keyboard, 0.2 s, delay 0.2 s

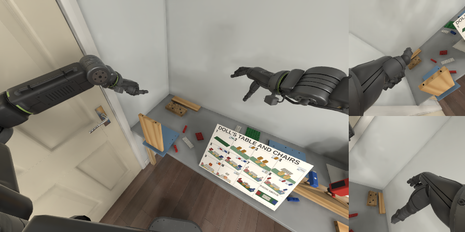R 242 268 397, -20 86 46, -34 -50 79, 81, tips 13 -10 103, 18 89 104, 3 90 105, -11 90 102, -24 87 86. L -177 361 438, 0 100 0, -55 0 -84, 0, tips 62 -73 58, 17 -36 53, 4 -34 54, -8 -31 49, -18 -32 46. Base. Camera 1557, 0 73 68, 100 0 0

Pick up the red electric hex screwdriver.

R> d30 f16 w6 k4 e7 j3 x13 thumb 0 1 0 index 0 -2 0 middle 0 -4 0 ring 0 -4 0 little 0 -3 2
